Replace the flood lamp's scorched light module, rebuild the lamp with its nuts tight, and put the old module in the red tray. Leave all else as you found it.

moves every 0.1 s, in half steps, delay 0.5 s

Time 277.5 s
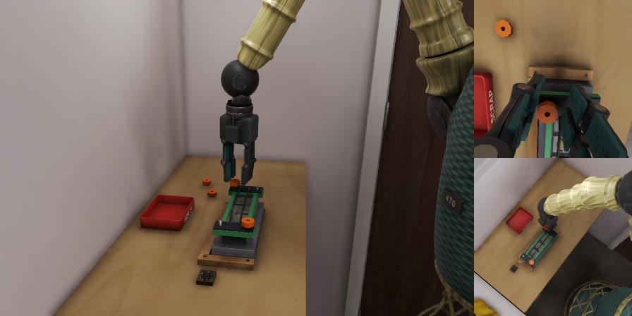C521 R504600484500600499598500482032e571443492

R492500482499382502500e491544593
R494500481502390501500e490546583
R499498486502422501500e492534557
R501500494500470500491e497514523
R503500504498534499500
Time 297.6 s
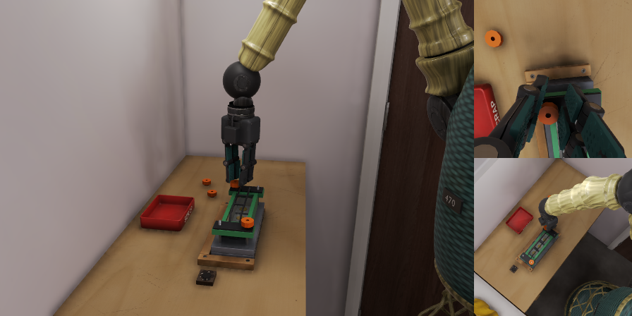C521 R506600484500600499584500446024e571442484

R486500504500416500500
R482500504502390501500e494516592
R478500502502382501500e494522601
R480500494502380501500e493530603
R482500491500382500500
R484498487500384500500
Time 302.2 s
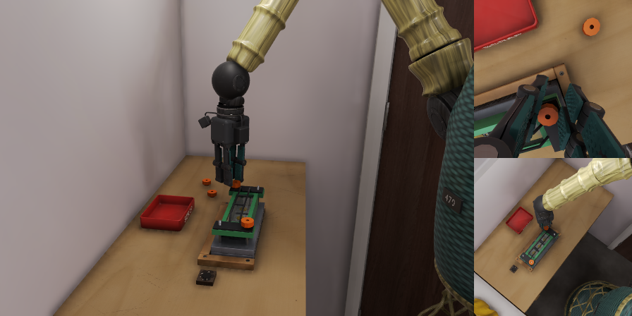C521 R500601484500600499580501560025e570449514

R505498496499532497500
R502498496498512499500
R500500500500496500500
hold
hold
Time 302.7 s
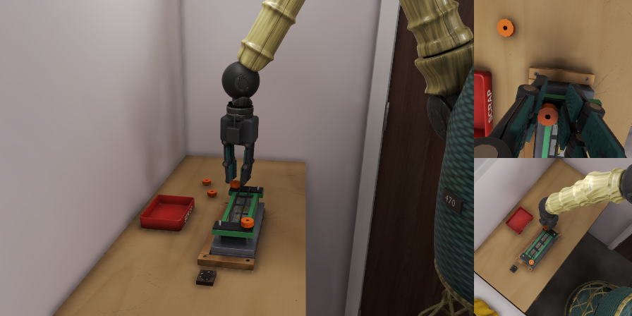C521 R505601485499600500590500457025e571442488

R500500500500498500490
hold
R500500500500500500510
R501500498500506500508
R498500499500488500500
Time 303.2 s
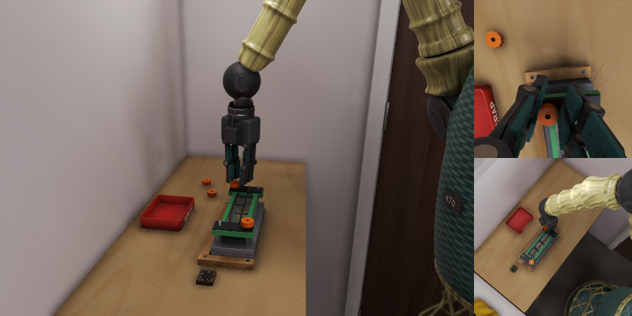C521 R506601484500600500584500446025e571442484

R490500502500442500500
R484500505500406500500e497514589
R481500506499396502500e497520603
R484500500499414502500e496518580
R492498498500454500500
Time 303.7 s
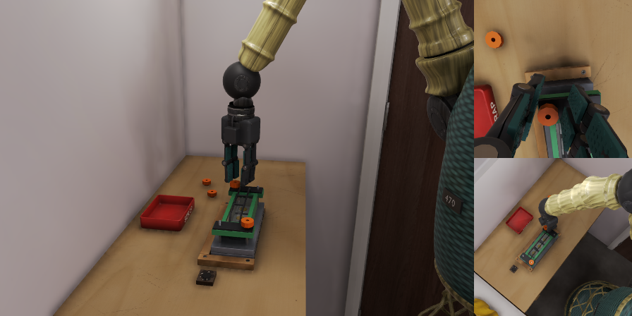C521 R506601484500600500584500445035e571442484

R499498497500494500484
R505498498500522500500
R507500499500534500500
R507500499500538500500
R507500499500540500500
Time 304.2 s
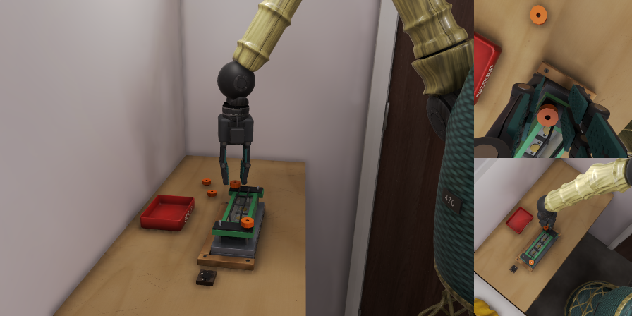C521 R502601485500600499599501514033e571445503

R507500499500538500500e503494470
R505500498500534500500
R505500498500524500500
R503500499500516500500
R503500499501514498500
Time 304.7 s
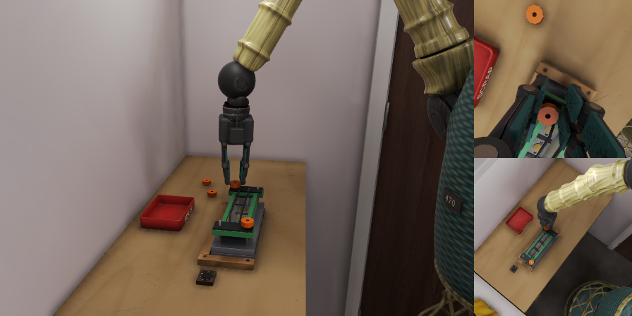C521 R503601485500600499600500500025e571444499

R503500499501514498500
R503500499500514500500
R503500499500514500500
R503500499500514500500
R503500499500514500500
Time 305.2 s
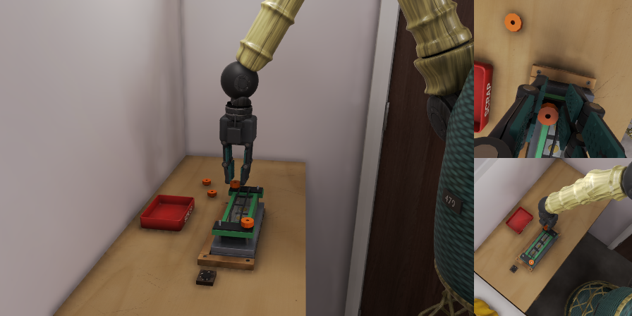C521 R505601485499600499596500474025e571443492

R503500499500514500500
R503500499500516500500
R503500499500516500500
R503500499501514498500e499500493
R501500498501514498500
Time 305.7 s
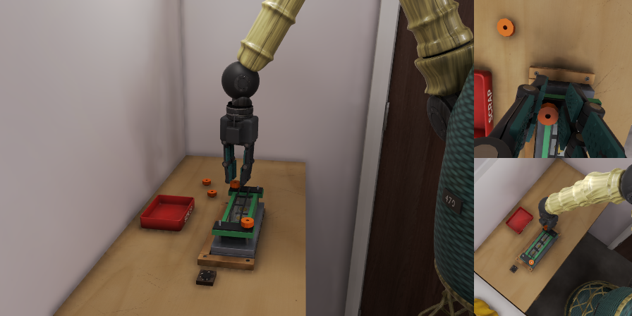C521 R505601485499600499593500464025e571442489

R503500499500514500500
R503500499500516500500
R503500499500516500500
R501500498500514500500
R501500498500512500500
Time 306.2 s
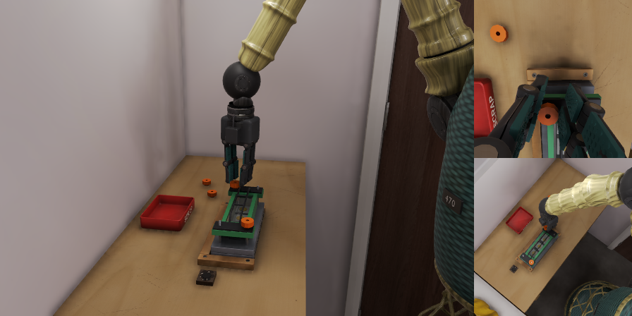C521 R506601484499600500588500453025e571442487

R501500498
hold
hold
R500500500500502500511
hold
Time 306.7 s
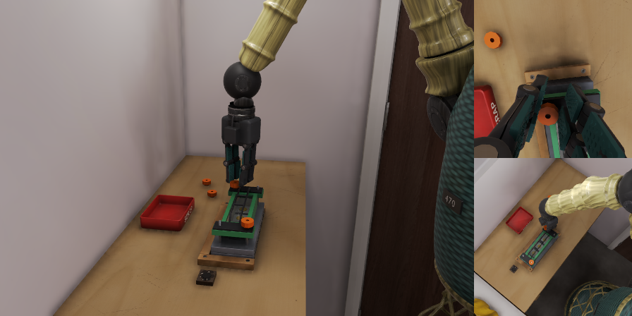C521 R506601484499600500583500444025e572442484

hold
R501500498500502500500
R501492498500500500500
R500474500500496500500
R497464505500486500500
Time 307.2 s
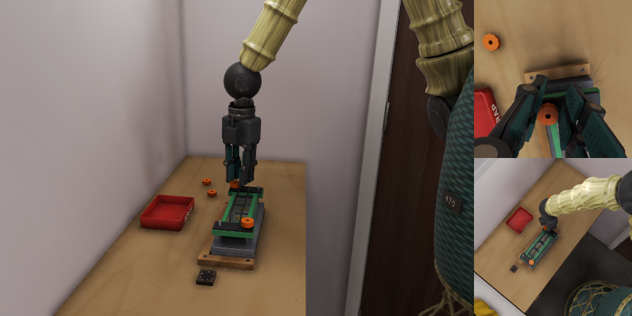C521 R506601484499600500581500441036e571442483

R492470514500466500500
R490484519500450500503e509500559
R487496520500448500500e503506563
R488502518500450500500e497512557
R489504517502448501500e495514556
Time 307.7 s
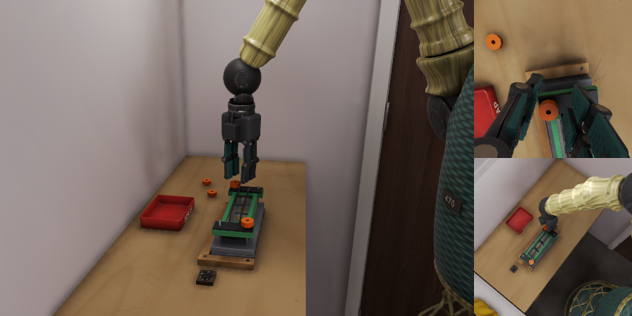C521 R506597484500600499582500443036e573441483

R487508520502438501500e490520570
R482518529500420500500e486532590
R478528536500406500500e480544605
R479536539502402501500e478552609
R478540536502400501500e477560606
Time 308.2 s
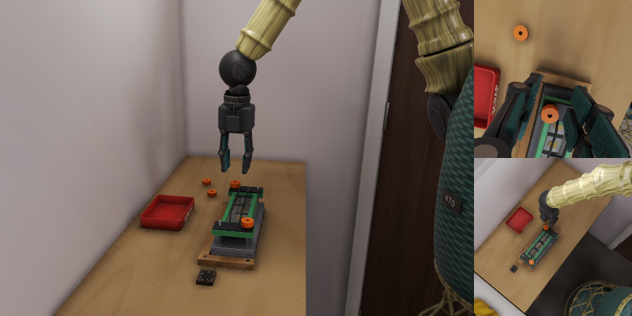C521 R503595489500600499599500483039e576441497

R478544536502398501500e479566602
R478542536502400501500e484568598
R478540536500404500500e488570591
R482536529500416500500e489564576
R486526522501438503500e494546554
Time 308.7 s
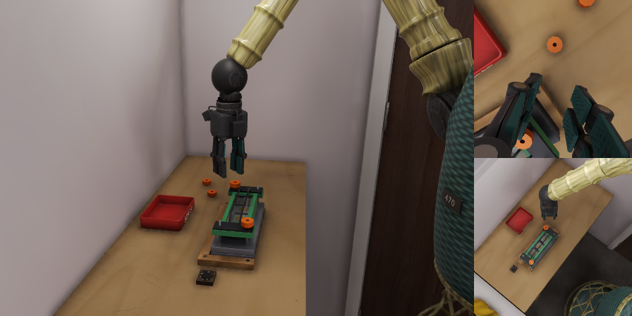C521 R498603499500600499574500567039e571454527

R493516512501460503500
R498506504502482501500
hold
R499498497500500500500
hold
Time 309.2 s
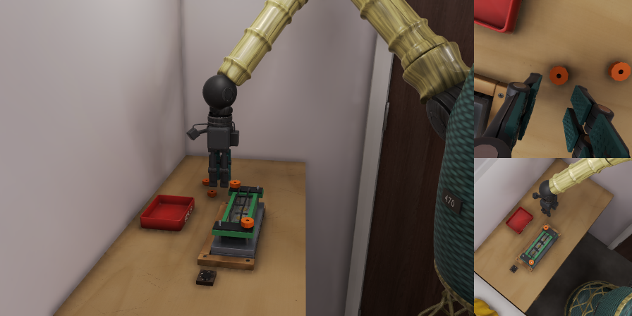C521 R493613508500600499502501600039e568471550

hold
Re499490486
R501500498e490470456
Re484458432
Re483456425
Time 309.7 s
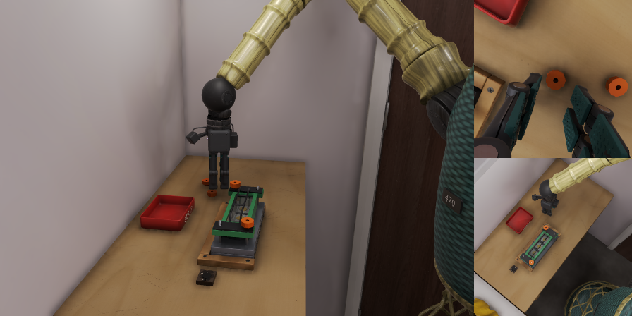C521 R492614508500600499494501600039e568473551

Re483462425
Re484466428
Re483470430
Re484474432
Re486478433
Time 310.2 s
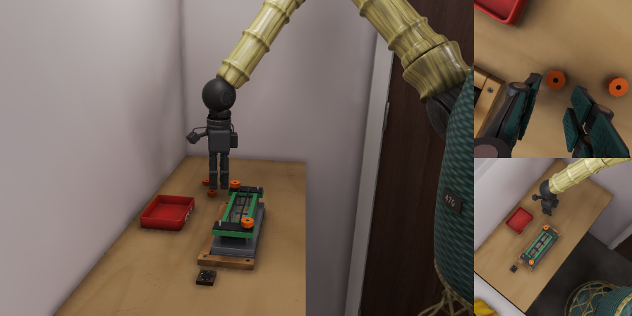C521 R492614508500600499494501600039e566467543

R501500498e485482435
Re486486438
Re486488441
Re486490441
Re487492443
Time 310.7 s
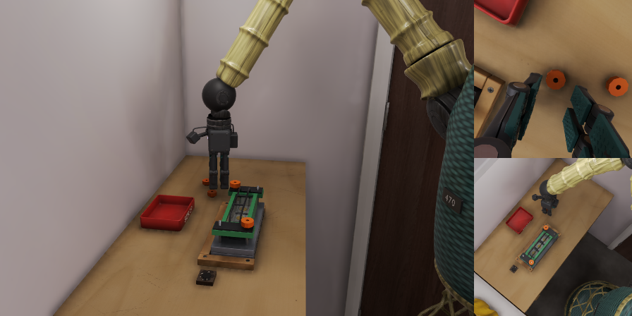C521 R492614508500600499494501600039e561459524

Re487494443
Re490496451
hold
hold
hold
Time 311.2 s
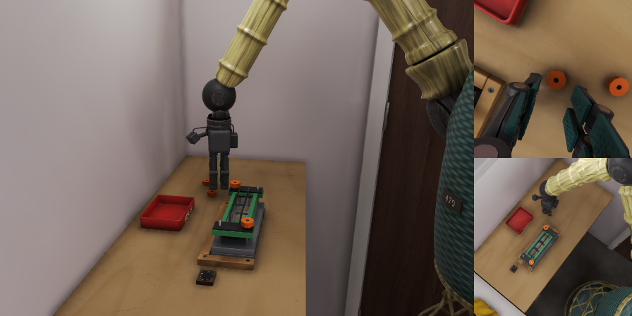C521 R492614508500600499495501600039e557454505

R501514498501498498500
R502526496501496498500
R501530498500496500500
R500524500
R502512501
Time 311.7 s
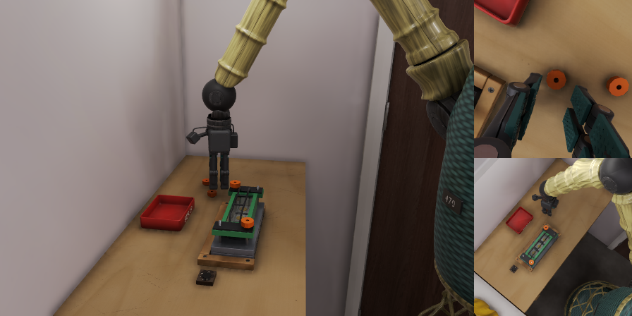C521 R492614508500600499495501600039e555454498

R501504498500500500480
hold
hold
hold
hold
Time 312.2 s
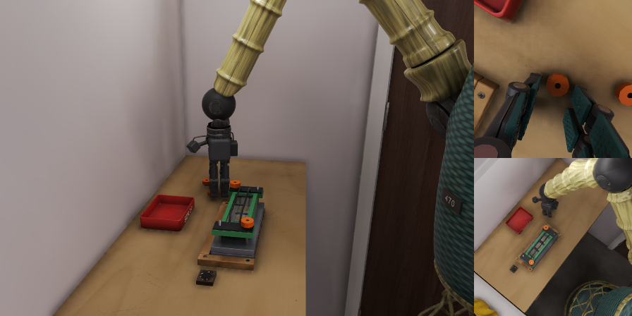C521 R492620508500600499492501600039e551457499

R500498500500500500493
R500498500500500500504
hold
hold
hold
hold
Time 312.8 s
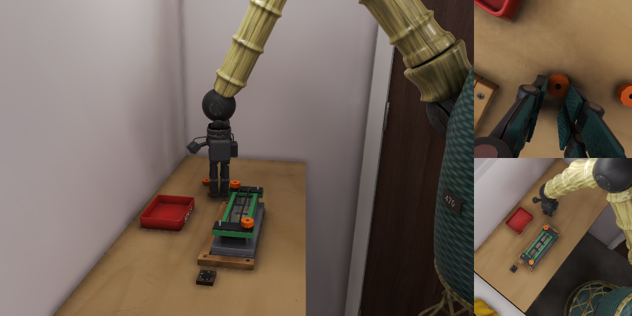C521 R492620508500600499492501600024e551457499

R501486498
R502472496500496500500
R507456490502484501500
R516444483500470500500
R527432471500444500500
R535428460500422500500
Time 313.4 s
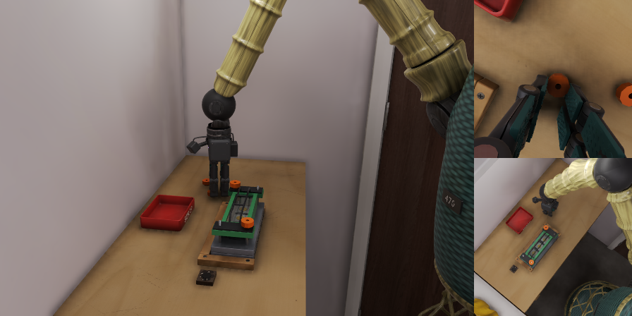C521 R492620508500600499492501600024e551457499

R541432454500410500500
R543442450501406498500
R544460451501406498500
R543476450500406500500
R540488451500406500500
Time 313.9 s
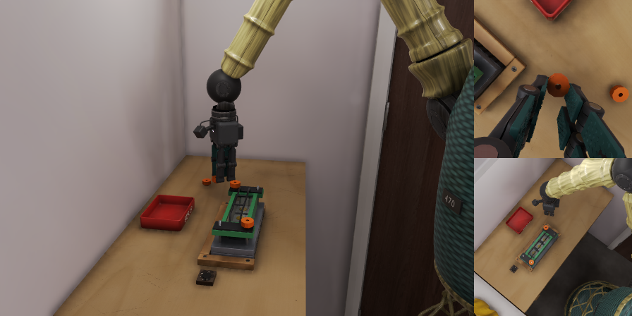C521 R496606503500600499461500592024e563450501

R541496454500410500500
R536498458500422500500
R531500464500436500500
R520504475498456499500
R512508486498474499500
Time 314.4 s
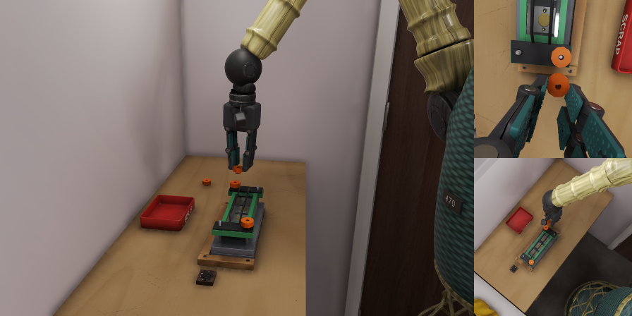C521 R508594490500600500404500529024e580444513

R505504496500488500500
hold
hold
hold
R498502499
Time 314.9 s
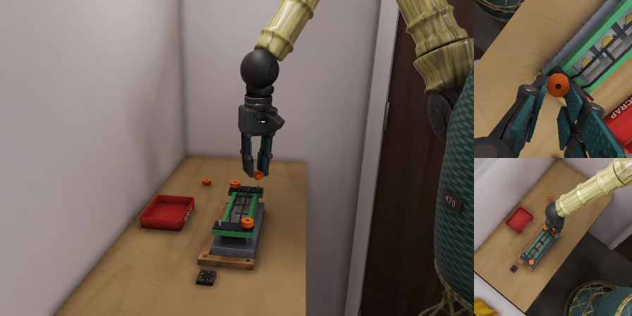C521 R516594481500600500405500470024e584446524

R499504502
R499506502
R498508504
R498508504
R498508504
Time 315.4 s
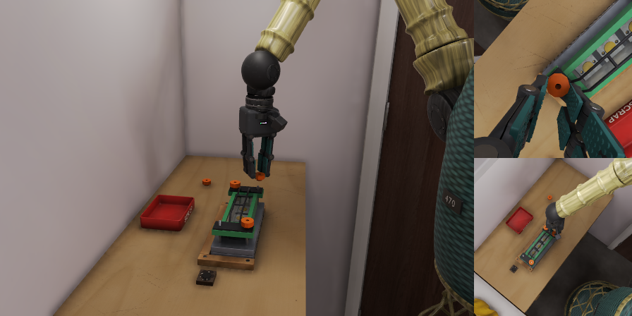C521 R516594481499600500406499467024e583447524

R501508503
R501510503
R500510500
R498510499
R500510500
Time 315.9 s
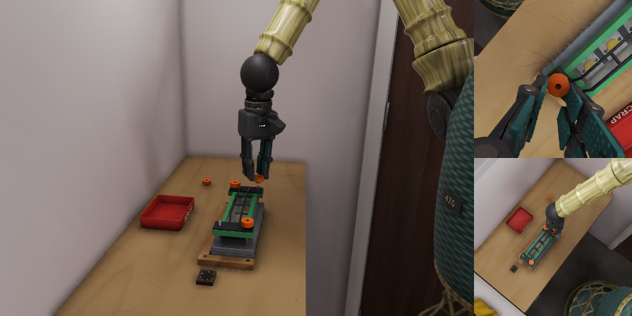C521 R515597482500600500406499467024e581448524

R501508498
R501508498
hold
R501498498
hold
